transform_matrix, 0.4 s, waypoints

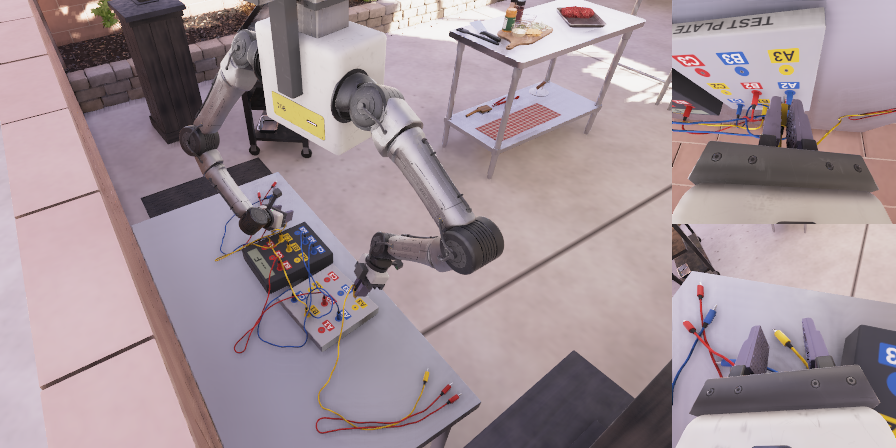R 45 -182 57, -87 -18 -45, -20 98 0, 44. L 140 287 108, 42 -18 -89, 40 92 0, 11. Base. Camera 768 846 1163, -50 -53 -68, -71 70 -2
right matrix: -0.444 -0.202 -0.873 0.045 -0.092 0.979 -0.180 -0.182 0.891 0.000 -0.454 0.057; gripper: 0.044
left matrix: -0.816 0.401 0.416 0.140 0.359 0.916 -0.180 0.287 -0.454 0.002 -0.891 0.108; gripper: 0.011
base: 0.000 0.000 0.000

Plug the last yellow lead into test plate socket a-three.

right matrix: -0.446 -0.203 -0.872 0.045 -0.092 0.979 -0.181 -0.182 0.891 -0.001 -0.455 0.054
left matrix: -0.814 0.403 0.418 0.140 0.360 0.915 -0.181 0.286 -0.455 0.003 -0.890 0.073; gripper: 0.000
